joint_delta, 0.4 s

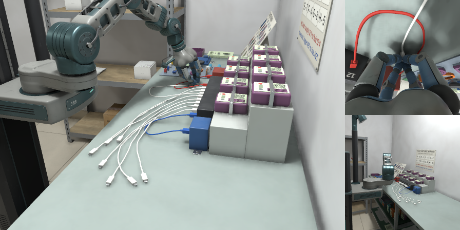R joints 12 -87 56 71 21 32 -25, 472 479 827, 38 21 -90, 3 97 24, 5, tips 0 -15 158, 14 0 158, 0 9 161, -10 0 161. Torso joints 576. Base. Camera 743 -795 1276, -26 86 -44, 96 28 -1

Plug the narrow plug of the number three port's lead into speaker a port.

R500499495501501503499495t500511495i486500493m500479488r521500489 B500500500
